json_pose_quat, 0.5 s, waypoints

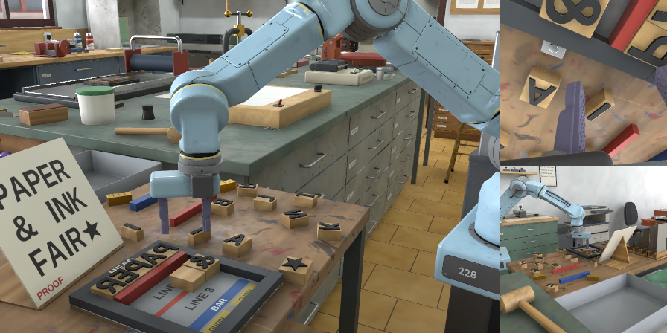R 538 -373 68, 0 0 -100, 74 -68 0, 53. Base. Camera 1044 132 388, -74 -60 -30, -63 78 0
{"arm": {"position": [0.538, -0.373, 0.068], "rotation": [0.001, -0.915, -0.403, -0.001], "gripper": 0.053}, "base": [0.000, 0.000, 0.000]}

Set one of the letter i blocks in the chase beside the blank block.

{"arm": {"position": [0.467, -0.437, 0.066], "rotation": [0.003, -0.740, -0.672, -0.002]}}
